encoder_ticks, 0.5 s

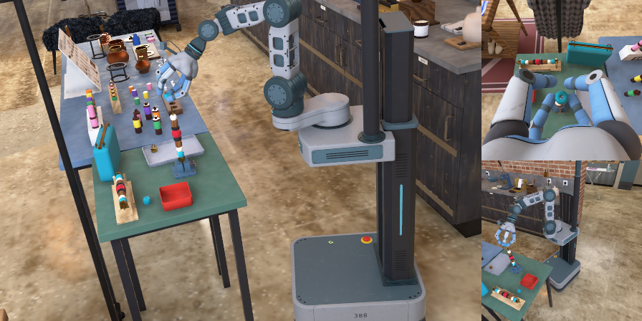R joints -28 59 -11 123 -36 29 117, 621 43 312, 68 20 -71, -28 -82 -50, 34, tips 0 -24 154, 19 0 153, 0 29 156, -29 0 156. Torso joints 568. Base. Camera 173 1872 1013, 10 -87 -47, -99 -5 -12
1728,2715,1920,3448,1637,2372,3380,34,0,-24,154,19,0,153,0,29,156,-29,0,156,568,0,0,2048

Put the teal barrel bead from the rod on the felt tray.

1801,2686,2157,3314,1592,2321,3272,19,0,-24,154,19,0,153,0,19,153,-19,0,153,568,0,0,2048
